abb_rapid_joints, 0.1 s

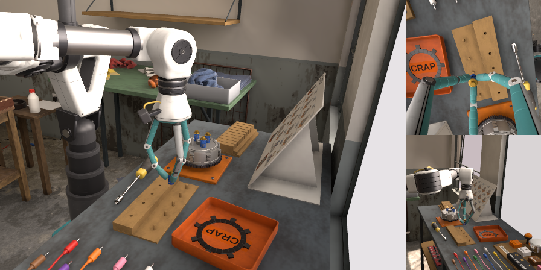R joints 119 56 -109 121 102 -85 -76, 524 -240 95, 0 0 -100, -75 67 0, 13, tips 0 -13 199, 11 6 199, -11 7 199. Torso joints 296. Base. Camera 848 -803 482, -37 84 -40, 91 42 4
MoveAbsJ [118.9,55.7,-108.6,120.8,102.2,-85.0,-75.9], vmax, fine, tool0;
g_MoveTo 12.6;
Set_thumb [0.0,-12.5,198.9];
Set_index [11.1,6.3,199.0];
Set_middle [-11.0,6.7,199.1];
Set_torso [296.0];
Set_base [0.0,0.0,0.0];

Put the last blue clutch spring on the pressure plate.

MoveAbsJ [118.6,48.9,-103.8,122.9,105.4,-85.8,-103.8], vmax, fine, tool0;
g_MoveTo 0.0;
Set_thumb [0.0,-8.8,197.5];
Set_index [6.0,2.4,197.0];
Set_middle [-5.3,3.4,197.1];
Set_base [0.0,-0.2,0.0];
